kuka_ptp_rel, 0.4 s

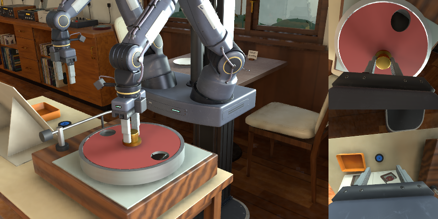R joints -11 16 -22 107 -17 56 -1, 412 -304 205, 0 0 -100, 0 100 0, 74. L joints -31 46 -42 87 11 56 101, 526 195 160, 0 0 -100, -95 -32 0, 39. Torso joints 524. Base. Camera 1108 873 593, -68 -64 -37, -68 74 -3

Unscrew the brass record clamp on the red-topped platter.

L: PTP_REL {A1 -4.73, A2 3.86, A3 -9.27, A4 0.18, A5 9.47, A6 1.44, A7 26.64}
L: GRIP(51.0)
